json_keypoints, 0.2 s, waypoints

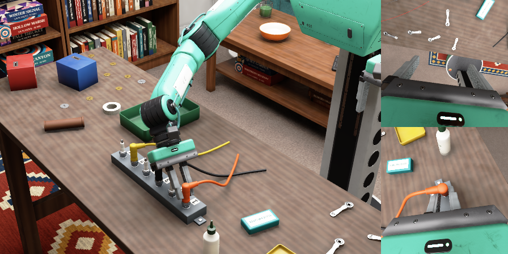R 754 86 67, 13 64 -76, 98 -19 0, 18. L 468 403 320, 0 0 -100, 0 -100 0, 110. Camera 1405 885 924, -54 -64 -54, -77 64 0
{"right": {"points": [738.4, 10.0, 158.1, 735.0, 90.1, 66.7, 772.7, 82.6, 66.9]}, "left": {"points": [468.1, 403.1, 440.1, 468.2, 337.9, 320.3, 468.2, 467.9, 320.0]}}

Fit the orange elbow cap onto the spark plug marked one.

{"right": {"points": [740.3, 12.5, 156.2, 745.0, 88.6, 63.0, 764.6, 84.7, 62.9]}, "left": {"points": [471.7, 403.9, 439.1, 471.4, 338.6, 319.3, 471.4, 468.6, 319.0]}}
